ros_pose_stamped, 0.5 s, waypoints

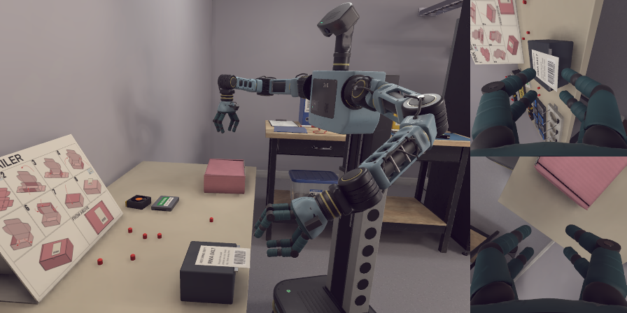R 444 -298 202, 0 0 -100, 93 38 0, 46, tips 18 -31 131, 19 31 131, -19 31 131, -19 -31 131. L 525 582 120, 79 -24 -56, -54 17 -83, 34, tips 19 25 131, 19 -25 131, -19 -25 131, -19 25 131. Base. Camera 736 1171 464, -22 -94 -25, -98 22 3
right_pose: {position: {x: 0.4435, y: -0.2976, z: 0.2023}, orientation: {x: 0.558, y: 0.830, z: 0.000, w: 0.000}}
right_gripper: {position: 0.0457}
right_thumb: {thumb_x: 0.0185, thumb_y: -0.0310, thumb_z: 0.1308}
right_index: {index_x: 0.0186, index_y: 0.0308, index_z: 0.1310}
right_middle: {middle_x: -0.0186, middle_y: 0.0307, middle_z: 0.1310}
right_ring: {ring_x: -0.0186, ring_y: -0.0309, ring_z: 0.1309}
left_pose: {position: {x: 0.5249, y: 0.5821, z: 0.1197}, orientation: {x: -0.525, y: 0.712, z: -0.375, w: 0.278}}
left_gripper: {position: 0.0337}
left_thumb: {thumb_x: 0.0189, thumb_y: 0.0251, thumb_z: 0.1310}
left_index: {index_x: 0.0186, index_y: -0.0248, index_z: 0.1312}
left_middle: {middle_x: -0.0186, middle_y: -0.0252, middle_z: 0.1308}
left_ring: {ring_x: -0.0186, ring_y: 0.0246, ring_z: 0.1306}
base: {forward: 0.0000, left: 0.0000, turn_left: 0.000}

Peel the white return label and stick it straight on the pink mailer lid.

right_pose: {position: {x: 0.4435, y: -0.2974, z: 0.2024}, orientation: {x: 0.558, y: 0.830, z: 0.000, w: 0.000}}
right_thumb: {thumb_x: 0.0185, thumb_y: -0.0312, thumb_z: 0.1308}
right_index: {index_x: 0.0186, index_y: 0.0314, index_z: 0.1317}
right_middle: {middle_x: -0.0186, middle_y: 0.0310, middle_z: 0.1310}
right_ring: {ring_x: -0.0186, ring_y: -0.0312, ring_z: 0.1309}
left_pose: {position: {x: 0.5486, y: 0.5847, z: 0.0834}, orientation: {x: -0.510, y: 0.686, z: -0.418, w: 0.309}}
left_gripper: {position: 0.0332}
left_index: {index_x: 0.0186, index_y: -0.0243, index_z: 0.1311}
left_middle: {middle_x: -0.0186, middle_y: -0.0252, middle_z: 0.1307}
left_ring: {ring_x: -0.0186, ring_y: 0.0238, ring_z: 0.1305}
base: {forward: 0.0001, left: -0.0001, turn_left: 0.001}
